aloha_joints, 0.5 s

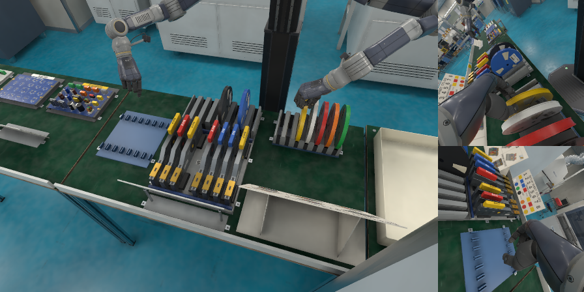R joints 89 59 -71 74 86 -75 -73, 444 -499 1012, 13 -13 -98, 71 71 0, 16, tips 15 25 124, 15 68 125, 6 43 74, -10 40 66, -21 39 59. L joints 73 77 -113 111 102 -51 -62, 332 168 985, 0 0 -100, -1 100 0, 10, tips 15 -33 125, 24 -58 126, 6 -59 125, -10 -40 65, -21 -39 59. Torso joints 709. Base. Camera 1101 116 1716, -55 -23 -80, -31 95 -7
[1.279, 1.336, -1.977, 1.937, 1.782, -0.897, -1.084, 0.11, 0.015, -0.033, 0.125, 0.024, -0.058, 0.126, 0.006, -0.059, 0.125, -0.010, -0.040, 0.065, -0.021, -0.039, 0.059, 1.549, 1.030, -1.238, 1.289, 1.503, -1.307, -1.280, 0.16, 0.015, 0.025, 0.124, 0.015, 0.068, 0.125, 0.006, 0.043, 0.074, -0.010, 0.040, 0.066, -0.021, 0.039, 0.059, 0.709, 0.000, 0.000, 0.000]

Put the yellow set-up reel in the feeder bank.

[1.289, 1.399, -1.881, 1.993, 1.839, -0.958, -1.033, 0.00, 0.016, -0.047, 0.119, 0.022, -0.050, 0.123, 0.006, -0.053, 0.122, -0.010, -0.040, 0.059, -0.021, -0.040, 0.054, 1.550, 1.030, -1.238, 1.290, 1.503, -1.307, -1.280, 0.16, 0.015, 0.025, 0.124, 0.015, 0.067, 0.125, 0.006, 0.043, 0.075, -0.010, 0.040, 0.065, -0.021, 0.039, 0.059, 0.710, 0.000, 0.000, 0.000]
